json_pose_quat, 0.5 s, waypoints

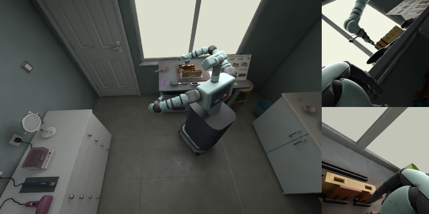R 620 -187 899, 3 -9 -100, 38 -92 9, 12, tips 12 22 105, 13 57 106, 5 36 62. L 463 296 706, 35 -61 -71, -24 68 -69, 18, tips 13 -24 105, 18 -55 105, 3 -55 106. Base. Camera -398 812 1996, 49 -28 -82, -54 -84 -4
{"right": {"position": [0.620, -0.187, 0.899], "rotation": [0.045, 0.980, 0.195, 0.004], "gripper": 0.012, "thumb": [0.012, 0.022, 0.105], "index": [0.013, 0.057, 0.106], "middle": [0.005, 0.036, 0.062]}, "left": {"position": [0.463, 0.296, 0.706], "rotation": [0.124, -0.180, 0.908, -0.358], "gripper": 0.018, "thumb": [0.013, -0.024, 0.105], "index": [0.018, -0.055, 0.105], "middle": [0.003, -0.055, 0.106]}, "base": [0.000, 0.000, 0.000]}

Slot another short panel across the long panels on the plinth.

{"right": {"position": [0.657, -0.214, 0.891], "rotation": [0.037, 0.898, 0.437, 0.015], "middle": [0.005, 0.037, 0.062]}, "left": {"rotation": [0.124, -0.180, 0.908, -0.357]}}
